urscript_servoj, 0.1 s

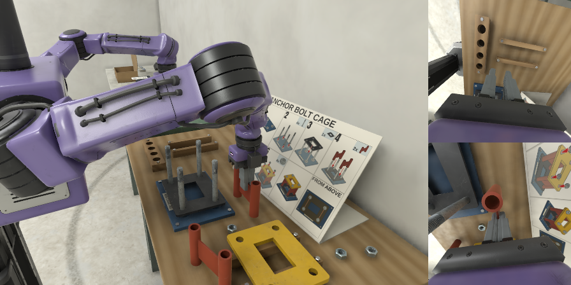R joints 113 26 50 92 92 72 -52, 528 -126 88, 0 0 -100, 100 -8 0, 4. L joints 127 67 58 112 -43 -106 -21, 461 306 212, 0 0 -100, 100 -9 0, 20. Torso joints 745. Base. Camera 145 -677 538, 41 80 -43, 89 -46 -1
servoj([1.9695, 0.4461, 0.8738, 1.6108, 1.6074, 1.2644, -0.9005]) # right
rq_move(245) # right
servoj([2.2108, 1.1741, 1.0195, 1.9589, -0.7479, -1.8505, -0.3654]) # left
rq_move(200) # left
set_torso([0.745])
set_base([0.000, 0.000, 0.0000])

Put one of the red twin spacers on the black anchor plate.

servoj([2.0812, 0.4041, 0.9493, 1.6740, 1.6452, 1.3784, -1.1799]) # right
rq_move(255) # right
servoj([2.2114, 1.1784, 1.0192, 1.9613, -0.7497, -1.8505, -0.3666]) # left
set_base([0.000, 0.000, 0.0004])
